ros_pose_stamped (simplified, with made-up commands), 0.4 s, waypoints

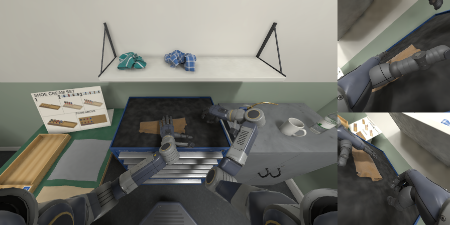R 550 -219 1047, 32 27 -91, 58 70 41, 22, tips 15 28 124, 21 66 125, 4 65 126, -13 66 121, -28 68 109. L 504 -8 962, 40 0 -91, -91 -8 -40, 96, tips 122 -2 32, 27 -143 97, 5 -154 102, -17 -145 97, -40 -123 85. Base. Head 0 46. Camera 114 -1 1549, 70 0 -72, 0 -100 0
right_pose: {position: {x: 0.5496, y: -0.2193, z: 1.0471}, orientation: {x: 0.339, y: 0.916, z: 0.185, w: 0.104}}
right_gripper: {position: 0.0222}
right_thumb: {thumb_x: 0.0152, thumb_y: 0.0281, thumb_z: 0.1242}
right_index: {index_x: 0.0205, index_y: 0.0657, index_z: 0.1253}
right_middle: {middle_x: 0.0041, middle_y: 0.0650, middle_z: 0.1256}
right_ring: {ring_x: -0.0128, ring_y: 0.0656, ring_z: 0.1215}
right_little: {little_x: -0.0278, little_y: 0.0677, little_z: 0.1092}
left_pose: {position: {x: 0.5041, y: -0.0080, z: 0.9624}, orientation: {x: -0.720, y: 0.663, z: -0.151, w: 0.142}}
left_gripper: {position: 0.0960}
left_thumb: {thumb_x: 0.1223, thumb_y: -0.0021, thumb_z: 0.0324}
left_index: {index_x: 0.0271, index_y: -0.1434, index_z: 0.0972}
left_middle: {middle_x: 0.0045, middle_y: -0.1536, middle_z: 0.1017}
left_ring: {ring_x: -0.0175, ring_y: -0.1448, ring_z: 0.0973}
left_little: {little_x: -0.0398, little_y: -0.1226, little_z: 0.0852}
base: {forward: 0.0000, left: 0.0000, turn_left: 0.000}
head: {pan: 0.002, tilt: 0.798}

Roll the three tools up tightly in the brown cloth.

right_pose: {position: {x: 0.5491, y: -0.2190, z: 1.0470}, orientation: {x: 0.339, y: 0.916, z: 0.186, w: 0.104}}
right_gripper: {position: 0.0234}
right_thumb: {thumb_x: 0.0152, thumb_y: 0.0282, thumb_z: 0.1242}
right_middle: {middle_x: 0.0041, middle_y: 0.0649, middle_z: 0.1256}
right_ring: {ring_x: -0.0128, ring_y: 0.0657, ring_z: 0.1214}
right_little: {little_x: -0.0276, little_y: 0.0684, little_z: 0.1091}
left_pose: {position: {x: 0.5067, y: -0.0167, z: 0.9395}, orientation: {x: -0.719, y: 0.663, z: -0.151, w: 0.141}}
left_thumb: {thumb_x: 0.1221, thumb_y: -0.0004, thumb_z: 0.0315}
left_index: {index_x: 0.0271, index_y: -0.1434, index_z: 0.0973}
left_middle: {middle_x: 0.0044, middle_y: -0.1530, middle_z: 0.1020}
left_ring: {ring_x: -0.0173, ring_y: -0.1445, ring_z: 0.0976}
left_little: {little_x: -0.0398, little_y: -0.1223, little_z: 0.0857}
base: {forward: 0.0002, left: 0.0000, turn_left: 0.000}
